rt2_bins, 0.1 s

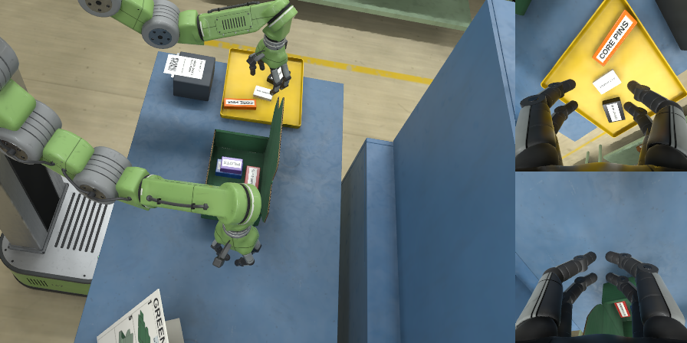R 602 -305 951, 9 0 -100, -94 33 -8, 12, tips 19 -14 146, 18 14 146, -18 15 146, -18 -14 146. L 622 270 920, 3 0 -100, -72 70 -2, 75, tips 19 46 146, 18 -45 147, -18 -45 147, -18 45 147. Base. Camera 553 -748 2064, 6 52 -85, 98 11 13

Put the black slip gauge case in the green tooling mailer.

0 128 128 128 128 128 128 229 128 128 128 128 128 128 128 128 128 128 128 128 136 145 126 128 127 143 103 128 128 128 128 128 128 128 128 128 128 128 128 128 128 128
